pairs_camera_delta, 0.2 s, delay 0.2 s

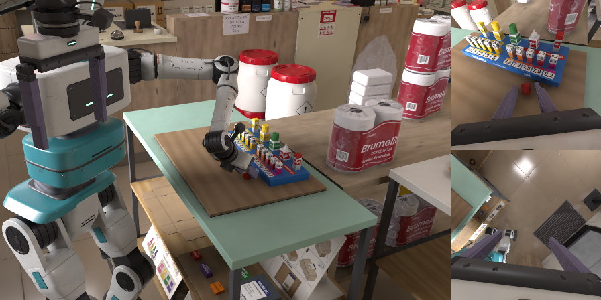R -269 -41 787, -3 89 45, -49 38 -79, 128. L 74 76 1505, 39 38 84, 81 29 -50, 46. Base. Camera 788, 3 -89 -45

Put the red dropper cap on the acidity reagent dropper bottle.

R: position x=+0 y=+0 z=+0 | L: position x=-1 y=+6 z=+3 rotation rx=-0.1 ry=+0.1 rz=+0.0 grip=-29 | base forward=+0 left=+0 turn_left=+0.0
